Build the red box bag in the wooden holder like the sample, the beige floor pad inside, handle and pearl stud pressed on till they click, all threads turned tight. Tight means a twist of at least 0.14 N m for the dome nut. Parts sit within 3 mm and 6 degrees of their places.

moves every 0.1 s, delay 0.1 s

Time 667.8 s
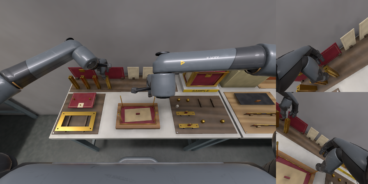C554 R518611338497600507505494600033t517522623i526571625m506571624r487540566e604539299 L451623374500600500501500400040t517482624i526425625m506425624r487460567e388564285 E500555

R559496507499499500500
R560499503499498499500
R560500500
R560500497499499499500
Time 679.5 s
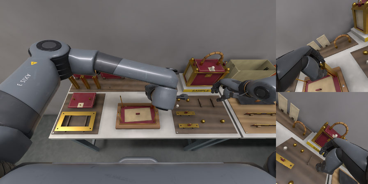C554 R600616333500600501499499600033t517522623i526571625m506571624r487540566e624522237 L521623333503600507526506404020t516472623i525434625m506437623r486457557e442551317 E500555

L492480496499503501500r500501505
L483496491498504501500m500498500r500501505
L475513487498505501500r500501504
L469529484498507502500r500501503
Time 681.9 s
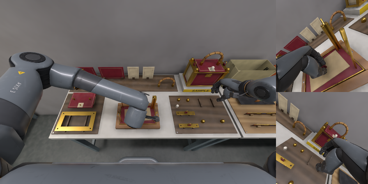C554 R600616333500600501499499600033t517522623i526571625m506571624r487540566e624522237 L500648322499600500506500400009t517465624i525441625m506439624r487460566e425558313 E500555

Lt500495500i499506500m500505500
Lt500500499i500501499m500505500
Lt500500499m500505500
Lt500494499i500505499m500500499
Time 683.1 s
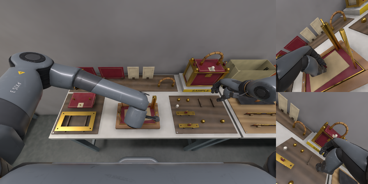C554 R600616333500600501499499600033t517522623i526571625m506571624r487540566e624522238 L500648322499600500506500400000t517462624i524446626m506445624r487460561e425558313 E500555

L500500500500506500500
L500500500500505500500
Lr500499499
hold
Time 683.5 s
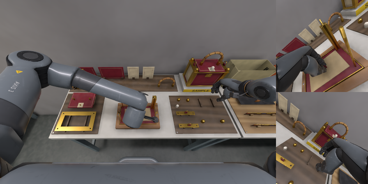C554 R600616333500600501499499600033t517522623i526571625m506571624r487540566e624522238 L500648322499600501500501400000t517462624i524446626m506445624r487459559e424557313 E500555

hold
Lt501496499i500503499m500501500
Lt501500500i500501500m500501500
Lt500501500i500499500m500499500
Lt500501500i500498500m500498500
Lt500502500i500497500m500497500
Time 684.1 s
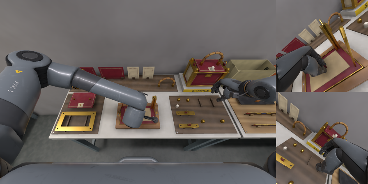C554 R600616333500600501499499600033t517522623i526571625m506571624r487540566e624522237 L500648322499600501500501400002t517463624i524445626m506445624r487458558e424556313 E500555

Lt500502500i501492501m500497500
Lt500507499i501491498m500492500r500501503
Lt500507499i501490498r500501505
Lt500504499i501491498m500496500r500501506
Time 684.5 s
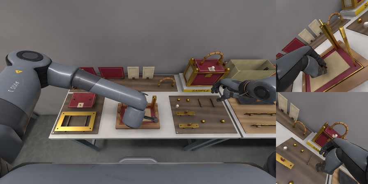C554 R600616333500600501499499600033t517522623i526571625m506571624r487540566e624522237 L500648322499600500500500400009t517467624i524442627m506440624r487458559e424556313 E500555

Li500495500r500501505
Li500499500
Li500501500r500500502
hold
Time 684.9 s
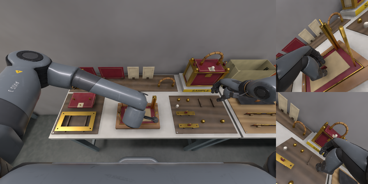C554 R600616333500600501499499600033t517522623i526571625m506571624r487540566e624522237 L500648322499600500500500400019t517471623i525435625m506436624r487460566e424556313 E500555

hold
L500490500t500506500i501494500m500493500
L499477500t500511500i501490500m500489500
L496464505i501491500
L491457512
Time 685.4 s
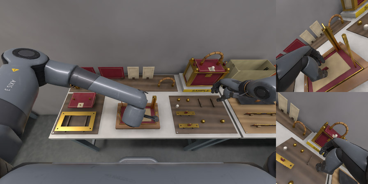C554 R600616333500600501499499600033t517522623i526571625m506571624r487540566e624522237 L500643322500600501500501400030t517476623i526430625m506430624r487460567e423554313 E500555

L482463527
L474473539
L468480545
L466483546
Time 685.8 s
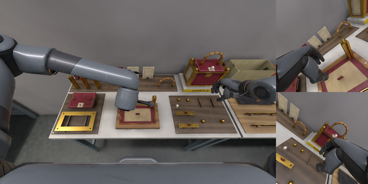C554 R600616333500600501499499600033t517522623i526571625m506571624r487540566e623522238 L493628333499600500500500400040t517482623i526425625m506425624r487460567e412541309 E500555

L462485543500499500500
L459486539
L455487535
L452489532
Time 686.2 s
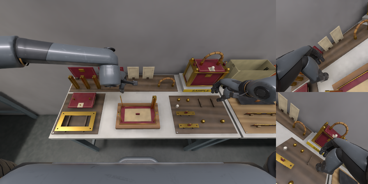C554 R600616333500600501499499600033t517522623i526571625m506571624r487540566e624522237 L477621351499600500501500400040t517482623i526425625m506425624r487460567e400534300 E500555

L449491529
L447492526
L446491524
L447493523
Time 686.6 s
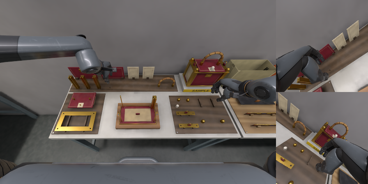C554 R600616333500600501499499600033t517522623i526571625m506571624r487540566e624522237 L456617364499600500501500400040t517482623i526425625m506425624r487460567e391531290 E500555

L452500522
L459509519
L475516512
L490518505
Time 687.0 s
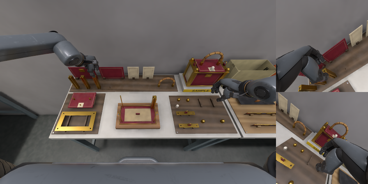C554 R600616333500600501499499600033t517522623i526571625m506571624r487540566e624522238 L435617373499600500501500400040t517482623i526425625m506425624r487460567e386532284 E500555

L498512501
L500504499
hold
hold
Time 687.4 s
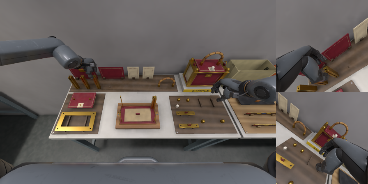C554 R600616333500600501499499600033t517522623i526571625m506571624r487540566e624522237 L432622374499600500501500400040t517482623i526425625m506425624r487460567e386534284 E500555

L501508500t500497500i500503500m500502500
L501516501501500500500t500495500i500505500m500505500
L501519500t500495500
L500515500t500496500i500505500m500505500
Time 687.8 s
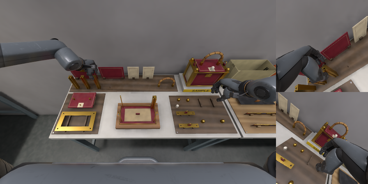C554 R600616333500600501499499600033t517522623i526571625m506571624r487540566e624522238 L432625374499600500501500400036t517480623i526428625m506427624r487460567e386536285 E500555

L500509500t500497500i500505500m500505500
Lt500497500i500505500m500505500
Lt500496500i500505500m500505500
Lt500496500i500505500m500505500
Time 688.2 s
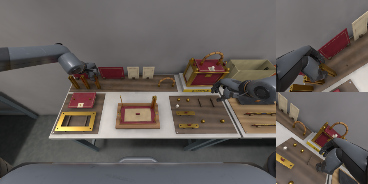C554 R600616333500600501499499600033t517522623i526571625m506571624r487540566e624522237 L432629374499600501501501400025t517475623i525434625m506434624r487460567e387537287 E500555

Lt500496500i500505500m500505500
L500500500t500496500i499505500m500505500
Lt501500500i500501500m500501500
Lt501492498i500504498m500502498r500500499
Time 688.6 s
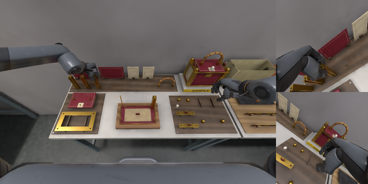C554 R600616333500600501499499600033t517522623i526571625m506571624r487540566e624522237 L432629374499600501501501400017t517472624i525439625m506439625r487460567e387537287 E500555

Lt502485495i499507497m500505497r500500497
Lt502480494i499510497m500508497
Li499510497m500508497r500500497
Lr500500497
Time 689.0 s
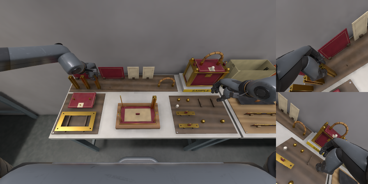C554 R600616333500600501499499600033t517522623i526571625m506571624r487540566e624522237 L432629374499600501501501400015t517470623i525439625m506440624r487460564e387537287 E500555

L500498500i499511496r500500497
L500494500r500500497
L500486500e500491498
L501478499500499500500r500499497
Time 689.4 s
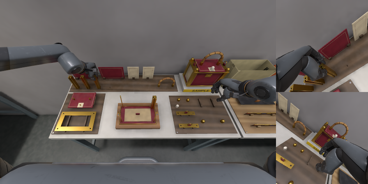C554 R600616333500600501499499600033t517522623i526571625m506571624r487540566e624522237 L432628374499600501501501400014t517470623i525439625m506440624r487459561e387537286 E500555

L504466496500495500500
L510458490499490500500
L520460481499481500500r500499499
L528467474499473500500
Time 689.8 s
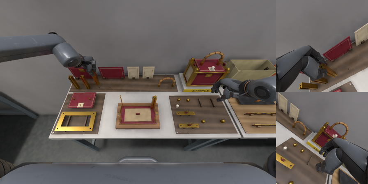C554 R600616333500600501499499600033t517522623i526571625m506571624r487540566e624522237 L434615372500600501509501400014t517470623i525439625m506440624r487459558e386531283 E500555

L532470471500468500500
L533471469500466501500
L533472469499466501500
L533472469499466500500e530488529
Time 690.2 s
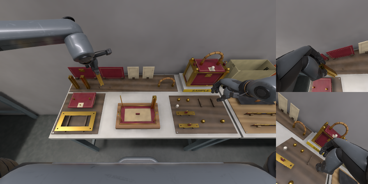C554 R600616333500600501499499600033t517522623i526571625m506571624r487540566e624522237 L447601360500600501551501414014t517470623i525439625m506440624r487458557e390525288 E500555

L534472468499466500500e534488529
L534472468499466500500e538489528
L534473469499467500500e541484524
L534474469499467501500e543474518
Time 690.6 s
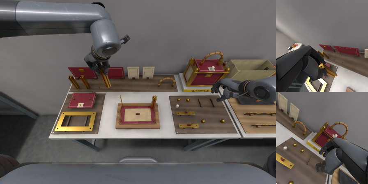C554 R600616333500600501499499600033t517522623i526571625m506571624r487540566e624522237 L461589347500600501586500449014t517470623i525439625m506440624r487458557e403521299 E500555

L530477471499470501500e541472511
L526483476499474500500e535476505
L519499483499481500500e527485504
L511514489499488500500e520492504
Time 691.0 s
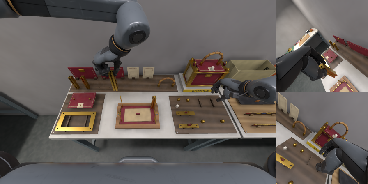C554 R600617333500600501499499600033t517522623i526571625m506571624r487540566e623522237 L474580335500600501599501490014t517470623i525439625m506440624r487458557e419510304 E500555

L505520495500494500500e514496503
L502519499e508501503
L500512500e503502502
hold
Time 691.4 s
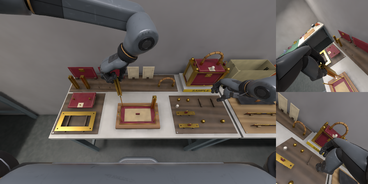C554 R600616333500600501499499600033t517522623i526571625m506571624r487540566e624522237 L477587332499600501600501501014t517470623i525439625m506440624r487458557e426508306 E500555

hold
hold
L501503501500502500500
L501507503500505501500
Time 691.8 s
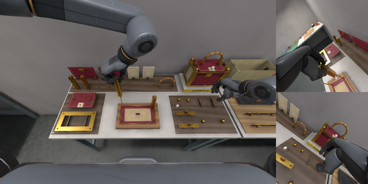C554 R600616333500600501499499600033t517522623i526571625m506571624r487540566e624522237 L477588332499600501600501501014t517470623i525439625m506440624r487458557e427508306 E500555

L500509502
L500510500
hold
L500502500
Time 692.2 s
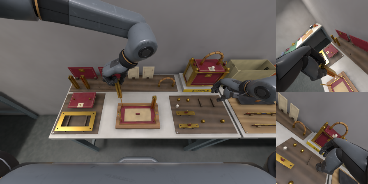C554 R600616333500600501499499600033t517522623i526571625m506571624r487540566e624522237 L477592333498600501600502496014t517470623i525439625m506440624r487458557e428510307 E500555

hold
hold
L500508500
L499518500
L499528500499500500500
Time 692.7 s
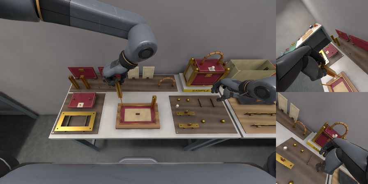C554 R600616333500600501499499600033t517522623i526571625m506571624r487540566e624522237 L477593333498600501600502496014t517470623i525439625m506440624r487458557e428511308 E500555

L500535500
L500538499
L500538499500500499500
L500535499
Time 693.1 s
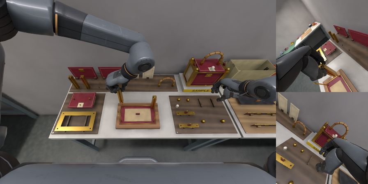C554 R600616333500600501499499600033t517522623i526571625m506571624r487540566e624522237 L477607333498600500600502496014t517470623i525439625m506440624r487458557e431518311 E500555

L500531500499500499500
L500523499
L500515499
L500509500
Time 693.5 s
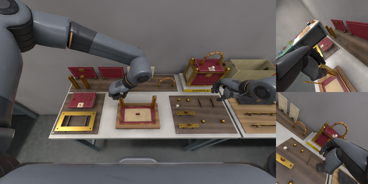C554 R600616333500600501499499600033t517522623i526571625m506571624r487540566e624522237 L477621333499600499600501496014t517470623i525439625m506440624r487458557e433526314 E500555

L500507500
L499505500501501500500
L499503500502501501500
L500501500502500502500
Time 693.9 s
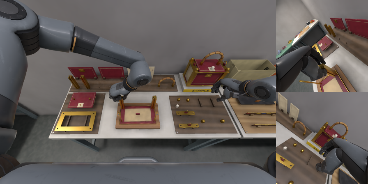C554 R600616333500600501499499600033t517522623i526571625m506571624r487540566e624522237 L477624333499600499600501496014t517470623i525439625m506440624r487458557e434528315 E500555

hold
hold
hold
Lt501486496i499508498m500506498
L499500500500499500500t500495499i500503499m500502499
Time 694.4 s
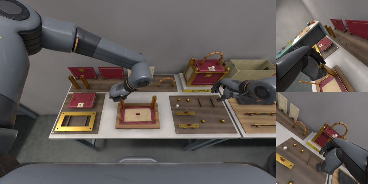C554 R600616333500600501499499600033t517522623i526571625m506571624r487540566e624522237 L477625333498600501600503496014t517470623i525439625m506440624r487458557e435528315 E500555

Lt500501500i500499500m500499500
L500500500500500500500t500501500i500499500m500499500
Lt500501500i500498500m500498500
L500498500t500502500i500498500m500498500
L500489500t501505500i501493500m500493500r500501501
